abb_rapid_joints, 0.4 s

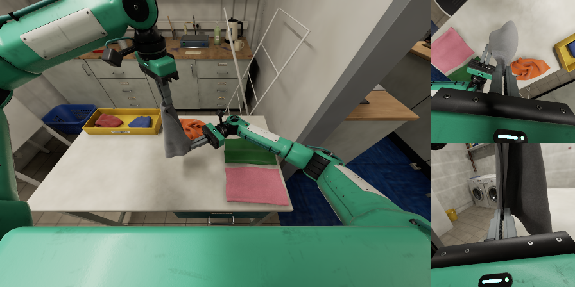R joints 52 21 -70 83 -35 68 -90, 488 92 1052, -55 84 -1, 84 55 0, 4. L joints 104 39 -79 110 107 -104 -151, 503 146 1261, 0 0 -100, 71 71 0, 4. Torso joints 734. Base. Head 0 52. Camera 132 0 1518, 62 0 -79, 0 -100 0
T_ROB_R: MoveAbsJ [52.5,21.3,-69.7,83.2,-35.3,67.7,-89.8], vmax, fine, tool0;
T_ROB_R: g_MoveTo 4.3;
T_ROB_L: MoveAbsJ [104.0,38.7,-79.4,110.0,107.2,-104.1,-150.5], vmax, fine, tool0;
T_ROB_L: g_MoveTo 4.3;
Set_torso [733.5];
Set_base [0.0,0.0,0.0];
Set_head [-0.1,51.6];

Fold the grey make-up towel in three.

T_ROB_R: MoveAbsJ [52.4,21.2,-69.6,83.0,-35.3,68.3,-90.4], vmax, fine, tool0;
T_ROB_R: g_MoveTo 22.3;
T_ROB_L: MoveAbsJ [104.0,38.7,-79.4,110.0,107.2,-104.1,-150.7], vmax, fine, tool0;
T_ROB_L: g_MoveTo 0.0;
Set_base [0.0,-0.2,0.0];
Set_head [0.0,51.6];
